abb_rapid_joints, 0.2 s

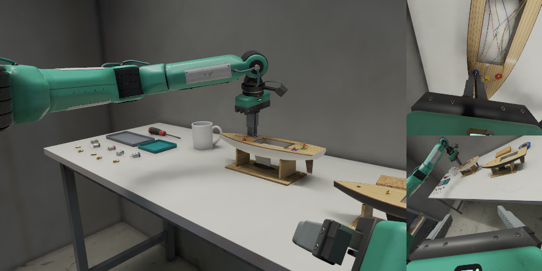R joints 44 21 -21 98 -88 87 -15, 608 -66 975, -2 90 -43, 89 -18 -42, 110. L joints 83 68 -76 66 -105 96 -51, 609 681 910, 0 16 -99, -74 -67 -10, 5. Torso joints 537. Camera 477 -300 1153, -2 97 -25, 100 1 -4
T_ROB_R: MoveAbsJ [44.3,21.3,-20.9,97.5,-87.6,86.9,-15.2], vmax, fine, tool0;
T_ROB_R: g_MoveTo 110.0;
T_ROB_L: MoveAbsJ [83.3,67.7,-75.8,66.1,-104.6,95.8,-50.7], vmax, fine, tool0;
T_ROB_L: g_MoveTo 4.8;
Set_torso [536.6];

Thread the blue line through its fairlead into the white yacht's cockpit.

T_ROB_L: MoveAbsJ [83.2,67.8,-75.9,66.4,-104.7,95.7,-50.6], vmax, fine, tool0;
T_ROB_L: g_MoveTo 8.9;
